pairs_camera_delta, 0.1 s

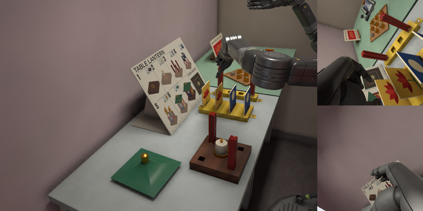R 494 -507 1278, -62 41 -67, -78 -27 56, 96, tips 15 -12 123, 21 106 124, 4 106 125, -13 107 122, -28 104 102. L 286 -151 1242, -32 68 66, -48 48 -73, 23, tips 15 -21 124, 15 -73 125, 6 -44 74, -10 -40 66, -22 -39 59. Base. Camera 725, -9 -87 -49

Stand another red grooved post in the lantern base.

R: position x=+0 y=-1 z=+0 rotation rx=+0.1 ry=+0.0 rz=+0.0 | L: position x=+14 y=-28 z=+45 rotation rx=+0.4 ry=+0.1 rz=+0.3 grip=-1 thumb thumb_x=-1 thumb_y=+0 thumb_z=+0 index index_x=+0 index_y=+0 index_z=+1 middle middle_x=+0 middle_y=+0 middle_z=+0 ring ring_x=+0 ring_y=+0 ring_z=-1 little little_x=+0 little_y=+0 little_z=-1 | base forward=+0 left=+0 turn_left=+0.0
